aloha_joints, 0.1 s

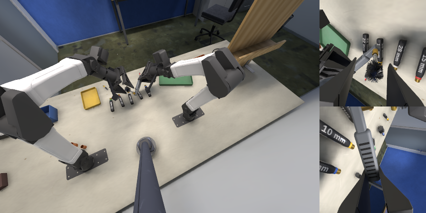R joints 14 -14 146 -6 68 60, 368 -119 101, 64 55 -53, 21 54 82, 21. L joints 40 15 94 46 64 35, 305 -29 128, 1 -58 -81, 18 80 -57, 59. Camera -102 -28 626, 42 -20 -88, -43 -90 0
[0.689, 0.259, 1.637, 0.808, 1.114, 0.616, 0.79, 0.251, -0.253, 2.544, -0.108, 1.186, 1.042, 0.28]

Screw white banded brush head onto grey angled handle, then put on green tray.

[0.687, 0.271, 1.621, 0.874, 1.162, 0.972, 0.79, 0.251, -0.253, 2.544, -0.108, 1.186, 1.042, 0.22]
